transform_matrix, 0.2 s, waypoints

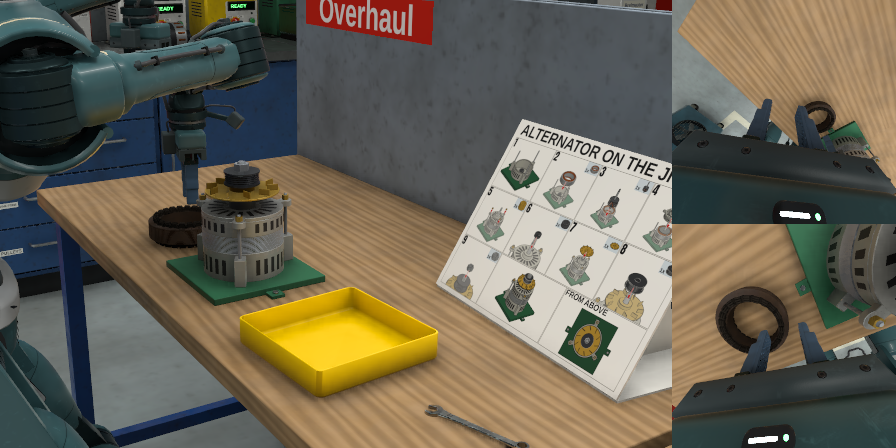R 353 184 104, 0 0 -100, -18 -98 0, 40. L 349 453 258, -1 0 -100, 68 -73 0, 34. Base. Camera -105 -1289 547, 43 85 -31, 89 -45 1
right matrix: 0.984 -0.176 -0.002 0.353 -0.176 -0.984 -0.002 0.184 -0.001 0.002 -1.000 0.104; gripper: 0.040
left matrix: 0.732 0.682 -0.006 0.349 0.682 -0.732 -0.004 0.453 -0.007 -0.001 -1.000 0.258; gripper: 0.034
base: 0.000 0.000 0.000

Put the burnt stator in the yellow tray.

right matrix: 0.984 -0.176 -0.001 0.353 -0.176 -0.984 -0.002 0.184 -0.001 0.002 -1.000 0.100
